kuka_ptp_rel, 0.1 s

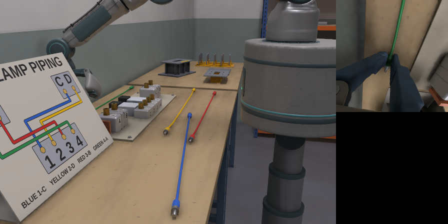R joints -19 86 41 1 56 -73, 716 243 13, -4 -1 -100, -100 -4 4, 12. Torso joints 417. Base. Camera 21 1154 374, 33 -90 -28, -94 -35 0

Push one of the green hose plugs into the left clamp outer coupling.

PTP_REL {A1 -0.48, A2 -2.08, A3 2.16, A4 -1.38, A5 -0.04, A6 0.83}
GRIP(0.0)
